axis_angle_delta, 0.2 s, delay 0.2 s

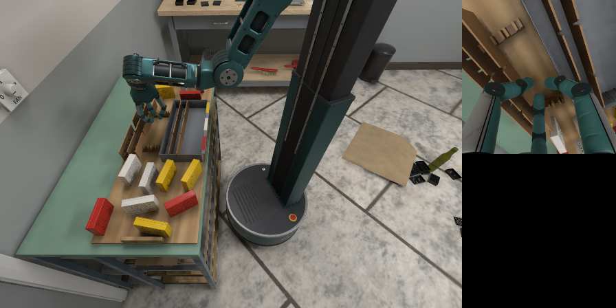R 491 -181 951, -4 0 -100, -15 99 0, 21, tips 0 -18 152, 16 9 153, -17 10 152. Base. Camera 444 517 1505, -22 -58 -78, -93 37 -1

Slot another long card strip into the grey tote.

position: 4.3 -1.8 -1.1; rotation: -0.02 -0.94 -0.35 2.1; gripper: 2.1; thumb: 0.0 0.1 0.0; index: 0.0 0.0 0.0; middle: 0.0 0.0 0.0
base: 0.0 0.0 0.0
